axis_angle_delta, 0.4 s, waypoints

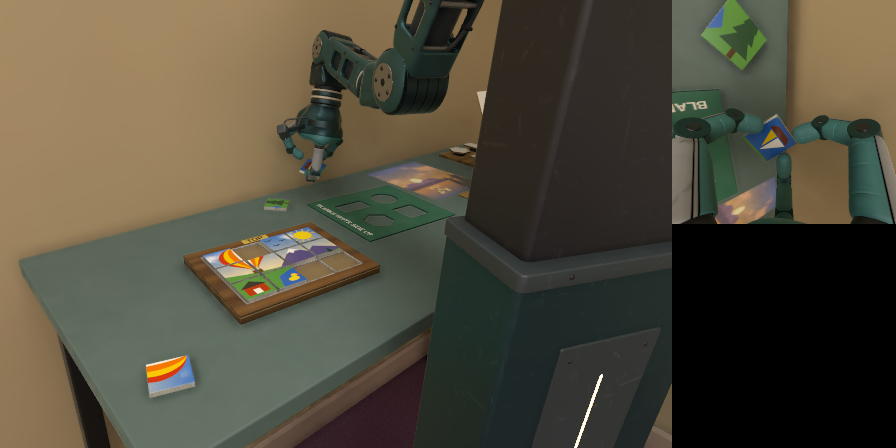R 534 79 68, 48 10 -87, 87 -15 46, 42, tips 0 -34 139, 17 10 132, -29 17 138. Base. Camera -409 350 376, 85 -31 -42, -33 -94 4

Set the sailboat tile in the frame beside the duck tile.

position: 0.0 1.4 0.0; rotation: -0.24 -0.12 0.96 18.8; gripper: 2.7; thumb: 0.0 1.1 -0.6; index: 0.0 0.0 0.0; middle: 1.2 -0.9 -0.7
base: 0.0 0.0 0.0
